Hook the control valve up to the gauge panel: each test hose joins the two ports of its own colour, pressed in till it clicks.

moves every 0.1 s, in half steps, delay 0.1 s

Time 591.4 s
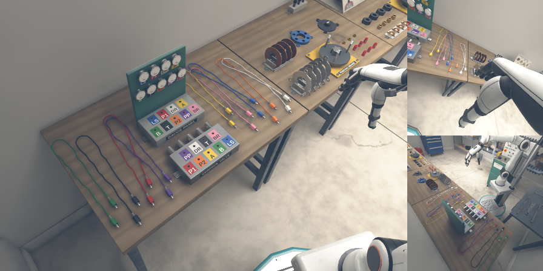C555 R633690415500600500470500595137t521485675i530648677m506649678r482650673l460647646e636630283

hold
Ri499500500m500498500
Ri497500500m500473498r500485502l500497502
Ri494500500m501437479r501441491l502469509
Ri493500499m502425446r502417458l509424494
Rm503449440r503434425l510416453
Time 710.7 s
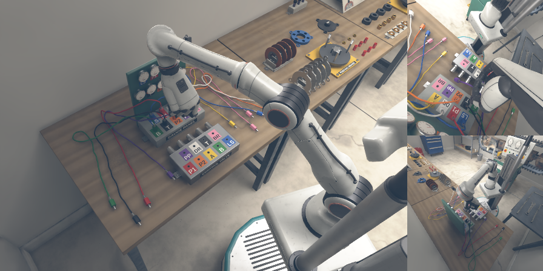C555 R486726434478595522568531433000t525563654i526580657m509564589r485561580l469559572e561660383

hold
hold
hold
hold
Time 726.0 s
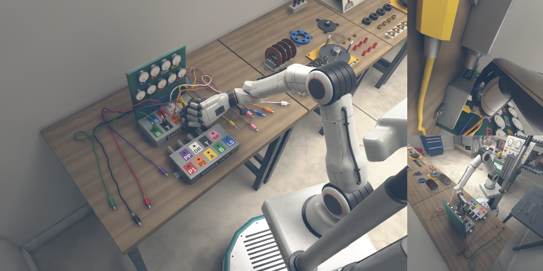C555 R489750452414530540459503409003t520549655i525583659m509564588r486562579l469559572e591649396

R556472472488504484500t501494500i499507499m500498506r500498505l501498505
R565482469478508472500t503489501i499512499m500499508l500498504
R571492470469510463500t503490501i499511499m500499508r500497509l501498508
R574494470466510457500t502495500m500500509r500499506l501499505
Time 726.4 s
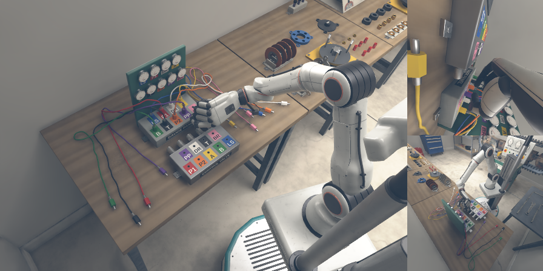C555 R501747447419544540456499410012t522543654i525589657m509563594r486560583l469557576e598641387

R574498470464512454500m500499508r499501505l500500504
R575498472462512451500m500499506r500500503l500500502
R576500474462512451500r500500503l500500502
R578500482463512452500r500499502l501500502
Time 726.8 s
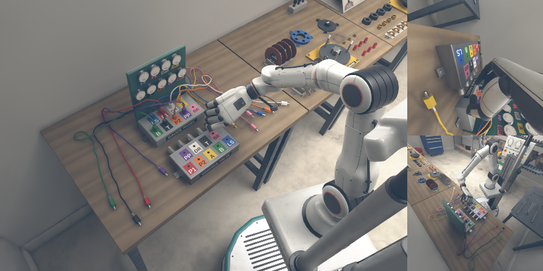C555 R518748440442576530447493416020t524538654i524596656m509562604r486559591l469556582e604635377

R578502489463512452500r500499502l501500502
R579504498463514452500
R577504506463514452500r500499501l501499501
R573504518463512452500
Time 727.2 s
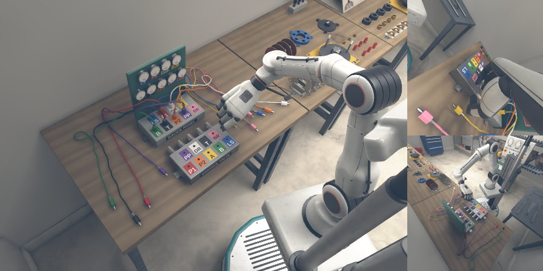C555 R537750436474596510436491424020t524538654i524596656m509561605r486558593l470556584e605636378

R566506534462512451500
R556510548464512454500
R546516554468510456500
R536522546473508465500
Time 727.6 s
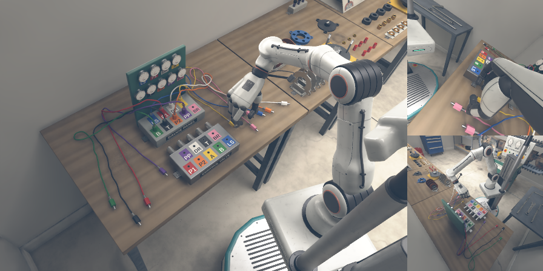C555 R553751442508598484427495432020t524538654i524596656m509561605r486557594l470555584e601644393

R525524532481506474500
R515520517490502485500
R508516505
hold
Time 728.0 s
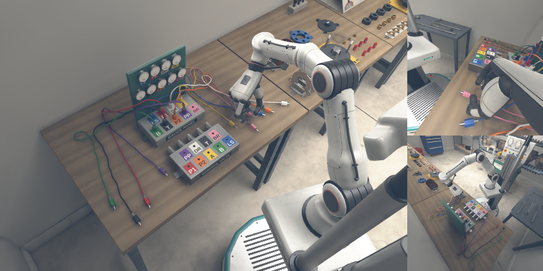C555 R559755448525591468423499436020t524538654i524596656m509561605r486557594l470555584e597655406

R502502499502500499500
hold
hold
hold
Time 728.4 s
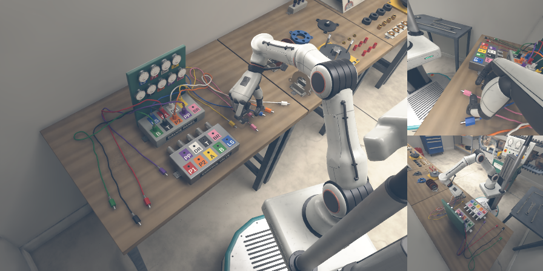C555 R559757449526591469423500436020t524538654i524596656m509561605r486557594l470555584e597655406

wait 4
R504516495t501505500i501495500
R510534489
R512540485i500495500
R512536485i500495500
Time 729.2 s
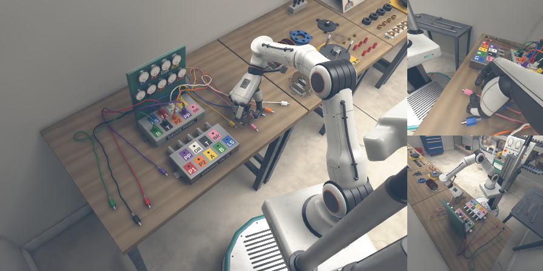C555 R560760448526591469423500436014t524542654i525592657m509561605r486557594l470555584e597656407

R508526490t500501500i500495500
R507516493t500502500i501495500
R504506495t500503500i501495500
Rt500504500i501495500
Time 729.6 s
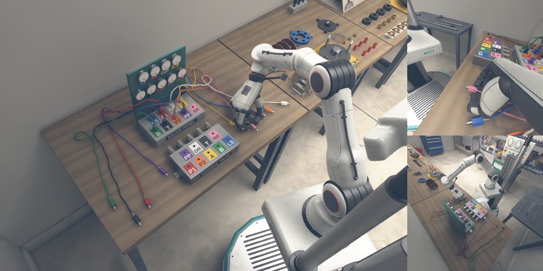C555 R562767446526591469423500436009t525544655i525586657m509561605r486557594l470555584e597657408

Rt500504500i500501500
Rt500504500i499502500
Rt500503498i500494497r500500499
Rt501510495i502485494m500500496r500500496l500501497
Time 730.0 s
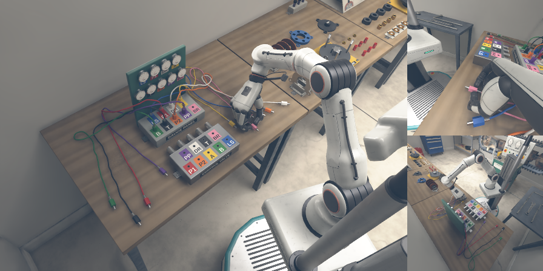C555 R562767445526591469423500436004t525547655i526584657m509561605r486557594l470555584e597657408

Rt502512494i503484493m500499495l501500496
Rt501512495i502489495m500500495r500500496l501501496
Rm500500495r500500496l501501496
Rt501513494i502489495m500500496r500500496
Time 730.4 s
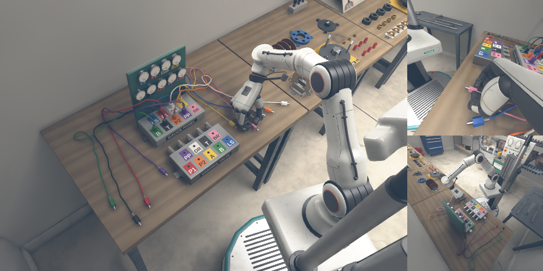C555 R562767445526591469423500436001t525549654i526580655m509561600r486557590l470556581e597657408

Rm500500496r500501496l500500497
R502496499t502514493i503488494m500501497l500501497
R500488500i503487494r499502498l500501498
R497474499502500503500t502516493i502485493
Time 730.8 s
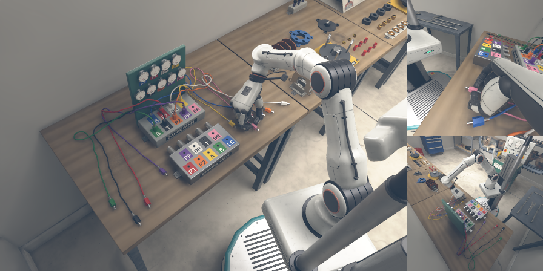C555 R562767446526591469423500436001t525549654i527580656m509562595r486557585l470557576e597657407

R490462499505500508500t502517492
R478454502512498516500i502484492m500501499r500501499
R465452505519496523500
R452456506528494534500t502518491i503483491m500501499r500501498l500500499
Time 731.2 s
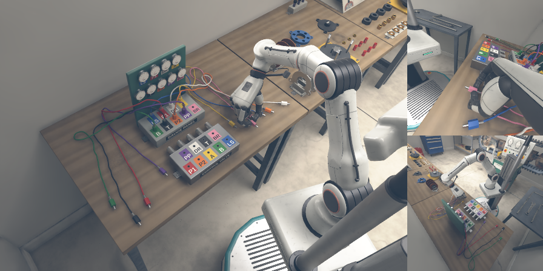C555 R559760446520594473424498435000t525549654i526580657m509563594r486559584l469558575e598652403

R441462508533492541500
R437466509535492544500t502519490i504482489
R435468510538492545500
R437470509538492545500t502520490i504481489m500500499
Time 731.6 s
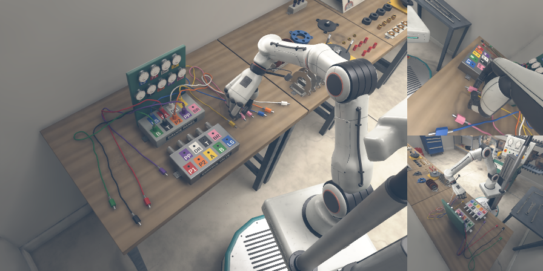C555 R545752449493600497429493430001t525549654i526580657m509563593r486559582l469558575e601643392

R437470509536492546500t502521489
R435470510537492548500
R435472510537492548500t502522489i504480488r500501499l501501499
R437472509536492546500
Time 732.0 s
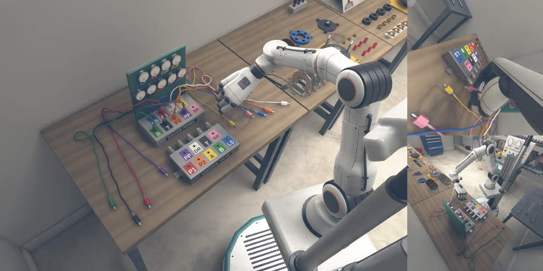C555 R528745453460589522436491423001t525550654i526580657m510563592r486559582l469558575e604638384

R435472510537492548500t503523488i504479487m500500499
R435472510537490548500t503523487i504478486
R438476510536492546500
R439484512533492541500t503524486i505477485m500500499r499501499l500500499
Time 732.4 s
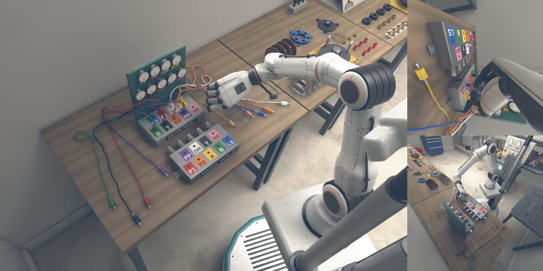C555 R512737456432562539445492417000t525550655i526580657m510563591r486560581l469559574e604637382

R445494513528494534500
R456506513519496526500
R469514510511496517500t503525486i505476484m500501499r500500499
R481514507
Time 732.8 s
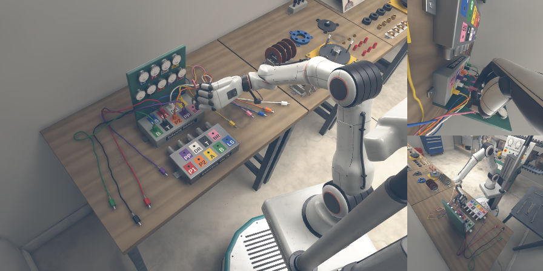C555 R499734459418535546450497414000t525550654i526580657m510563590r485561581l469559573e600641388

R489510505
R497504499
hold
hold
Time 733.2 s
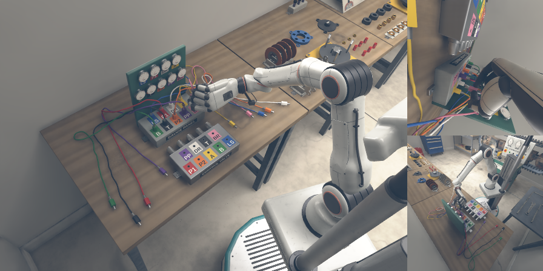C555 R496737461417531546451497413001t525550654i526580657m510564589r486561580l469559573e597644392

hold
R503512501502500499500
R504526500
R503532498503500498500
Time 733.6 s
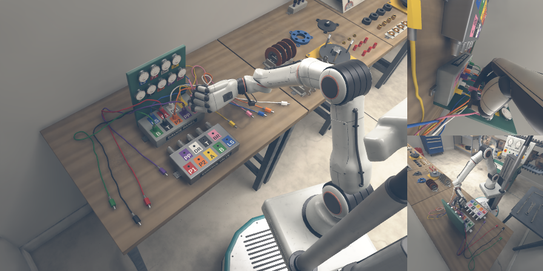C555 R496739461417531546451497413001t525550654i526580657m510564589r486561580l469559573e597645392

R503528498t502523487i504477485m500500499r500501499l500501499
R503518498t502519490i503481488m500500498r500501498
Rt501515493i502485491m500501497r500501497l500501498
Rt501511495i501488494
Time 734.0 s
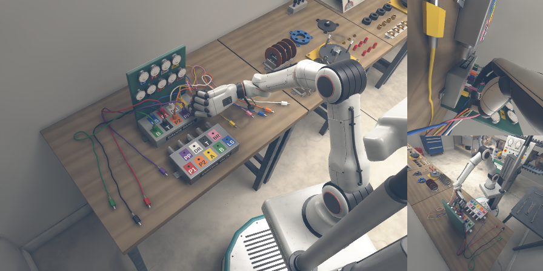C555 R496744461417531546451499413001t525550654i527580657m510564588r486561579l468560572e596647395

Rm499500500r500501499l501500500
Rm500499502r499500501
hold
hold
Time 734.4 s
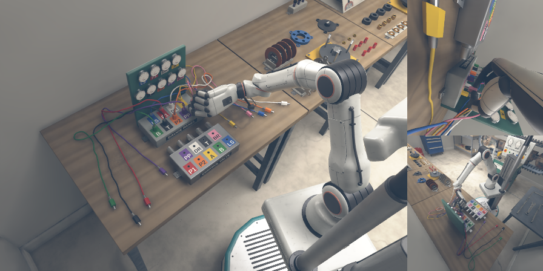C555 R496744461417531546451499413002t525549655i527580657m509565587r486562578l468560571e596647395

R501498497499500498500
R502500496497500499500
R502504496
R503510498
R503516498
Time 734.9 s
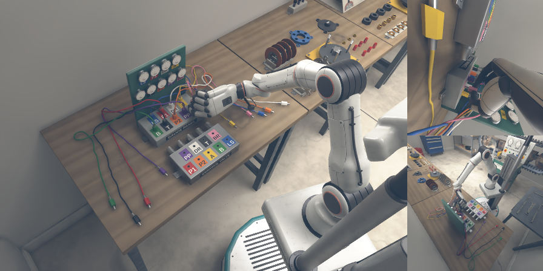C555 R496745461417532546451498413002t525549655i527580657m510564588r485561579l468560571e596647395

R505518497
R505514497t502513494i502487492m500500501l501499501
Rt503515493i502484491
Rt504518491i503482489
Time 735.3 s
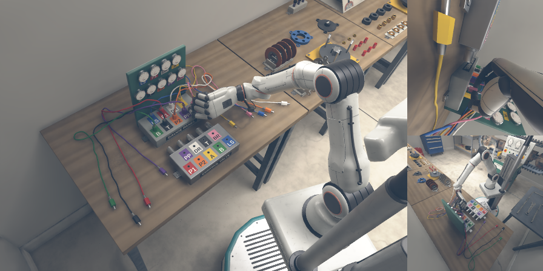C555 R497748460417532546451498413001t524550654i527580657m510564589r485561579l468560571e595648397

Rt504521489i504480487
Rt505524487i505477484
R502508499t505525486i505475483
R504514500
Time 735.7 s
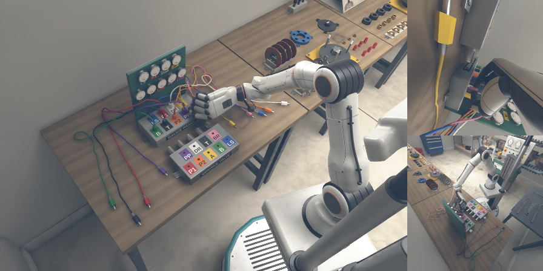C555 R497748460417532546451498413001t524550654i527580657m510564589r485561579l469559572e595648397

R506520499
R506524499
R507526500
R506528501t505524487
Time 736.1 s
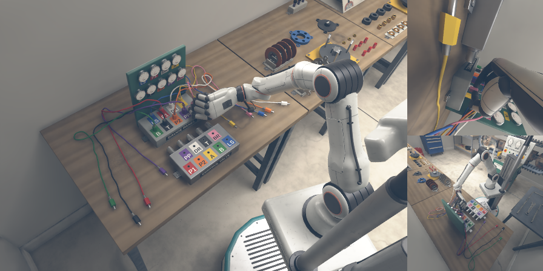C555 R497749461417532546451498413001t522551654i526580657m510564589r485561579l469559572e595649398

hold
hold
R506514499t503512494i502486492
R508508497t501500500i500499500l500500501
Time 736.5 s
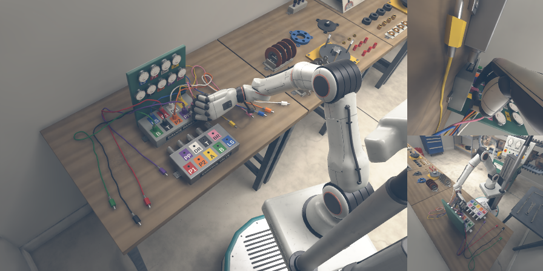C555 R497750461417532546451498413000t521551654i526581658m510564589r485561579l469559572e594650399

R515496490t501499500i500501500l500500501
R523482483t501498500i500501500l501500500
R532468473497500492500t500498500i500501499l501500500
R536464463493498481500t501494500i499507499m500498506r500498505l501498503
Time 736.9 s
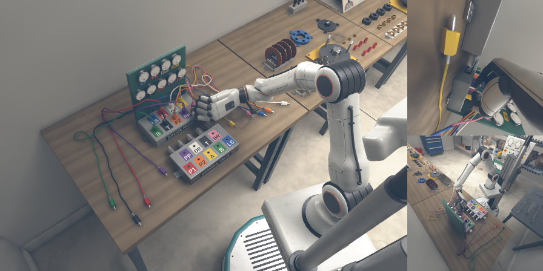C555 R500748458418533546451498413003t522549654i525582658m510564589r485561579l468559572e596648396

R533466451489498467500t502489501i499512499m500497510l501498504
R528470443484498456500t502490501i499511499m499498511r501497509l501497508
R522470437481498451500t501495500m499500508r500499506l501499505
R514472432479500447500m500501505r500500505
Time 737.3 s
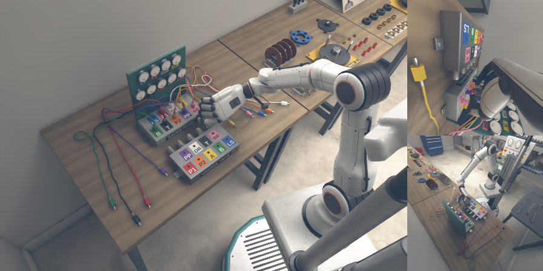C555 R508743447429557541452502412019t523538655i524595657m509561601r486558587l469556579e602638382

R497478424480500446500m500500503r500500503l501500502
R477484415483500450500m500500502r500500503l501500502
R457490404483500454500r500500503l501500502
R442494397482498457500r500499502l500500503
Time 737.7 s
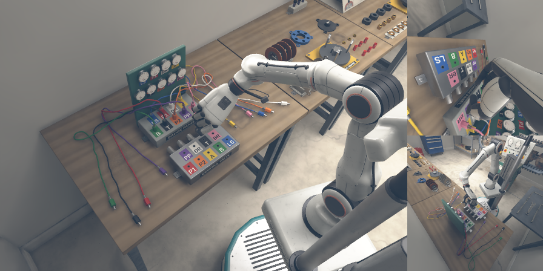C555 R507741429456584531454509412020t524538654i524596657m509562605r486558592l470556582e602633369

R435498392482498460500r500499502
R432498392482500460500l501500502
R432500392482500460500
R431502394482500460500
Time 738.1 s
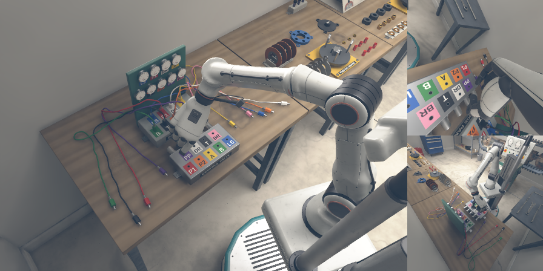C555 R494741405486597520458513410020t524538654i524596657m509562605r486557594l470556585e592635368

R429508410483500461500
R427514432483500466500
R434524466485500472500
R439532493487500475500
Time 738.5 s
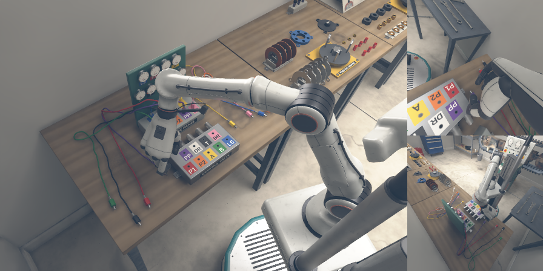C555 R481743389512599511462515409020t524538654i524596657m509562605r486557594l470556585e571646370

R447540510490502480500
R455544519493502485500
R468542520494500490500
R484530512
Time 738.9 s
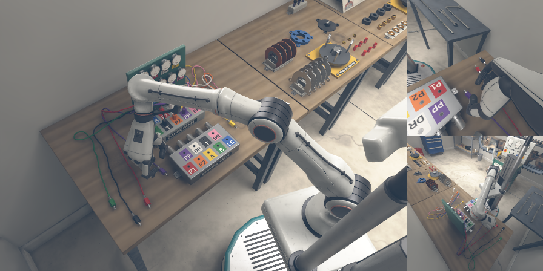C555 R469752389530595504464515408020t524538654i524596657m509562605r486557594l470556585e552667377

R498516504
hold
R503500501
hold
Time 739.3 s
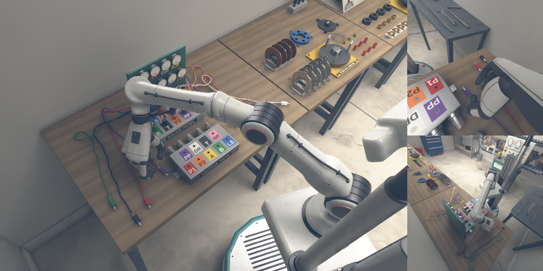C555 R468756390531595503464514408020t524538654i524596657m509562605r486557594l470556585e548674379

hold
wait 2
R504496500
hold
hold
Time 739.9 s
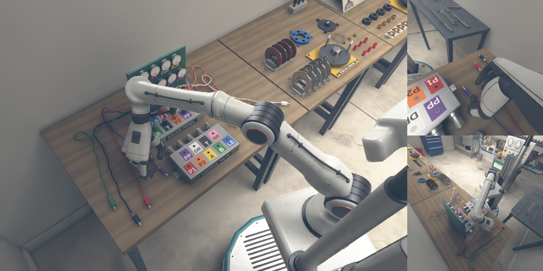C555 R468756390530595503464514408020t524538654i524596657m509562605r486557594l470556585e548673379

hold
R508516497500498500500t501504500i501495500
R513534499t501505500
R516542499500498500500i500495500
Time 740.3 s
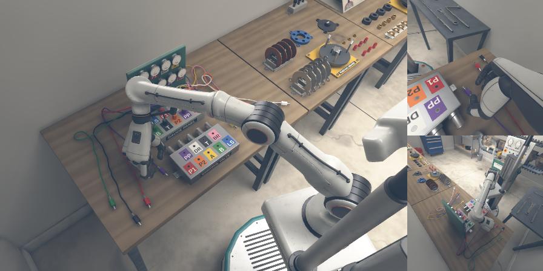C555 R468756390530595503464514408019t524538654i524596657m509562605r486557594l470556585e548673379

R514536500500498500500i500495500
R512528500t500501500i500495500
R509516499t500502500i501495500
R505504497t500503501i501495500m500500501
